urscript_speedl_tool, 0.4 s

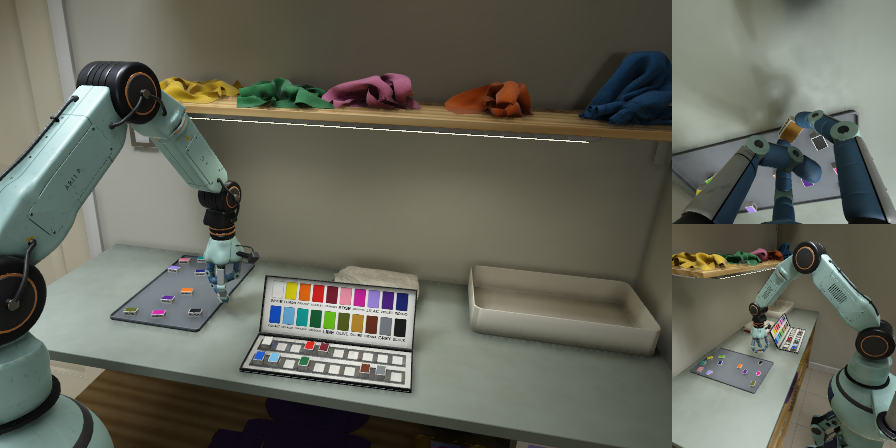R -257 599 1079, 0 100 0, -86 0 -51, 34, tips 0 28 102, 21 11 147, -20 11 147. Base. Camera 1476, 1 36 93, 100 -2 0

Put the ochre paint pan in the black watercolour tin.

speedl(in_tool([0.243, -0.003, 0.001, -0.01, -0.01, 0.44]), a=5)
rq_move(221)
set_thumb([0.000, 0.000, 0.000])
set_index([0.000, 0.000, 0.000])
set_middle([0.000, 0.000, 0.000])
set_base([0.000, 0.000, 0.000])
